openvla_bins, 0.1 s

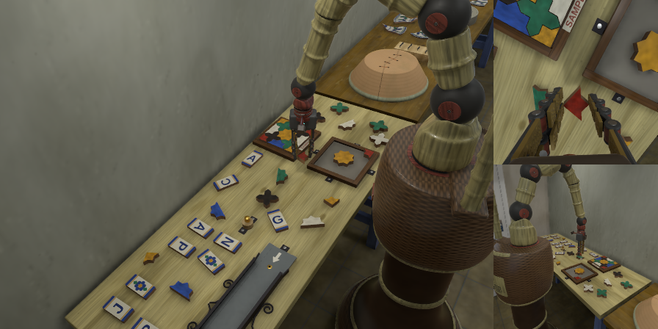R 208 -46 1552, 8 75 66, 99 3 -16, 39. Base. Camera 1963, -8 -74 -67

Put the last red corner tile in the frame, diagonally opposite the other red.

142 127 138 126 118 119 67 128 128 128
